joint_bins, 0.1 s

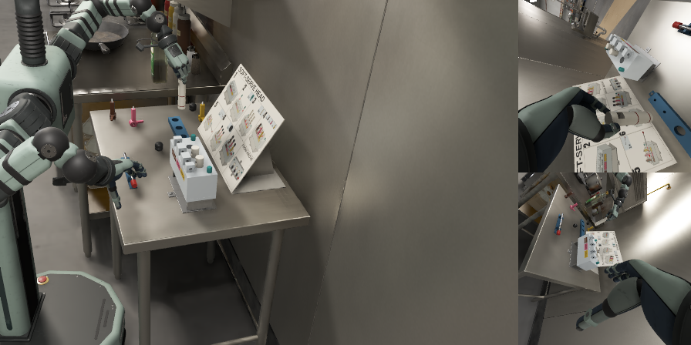R joints 126 102 95 111 84 -43 -137, 344 -381 1133, 33 16 -93, 31 91 27, 81, tips 13 -10 103, 18 89 104, 3 90 105, -11 90 102. L joints 147 74 60 124 62 -14 -98, 443 274 1116, 28 17 -95, -52 85 0, 11, tips 13 -22 105, 13 -54 105, 5 -38 53, -8 -35 48. Torso joints 764. Base. Camera 501 -1496 1954, 11 82 -56, 99 -6 10

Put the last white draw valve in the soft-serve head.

128 128 128 128 128 128 128 255 128 128 128 128 128 128 128 128 128 128 128 128 126 113 131 129 121 130 144 0 128 128 128 128 128 128 128 128 128 128 128 128 128 128 128 128
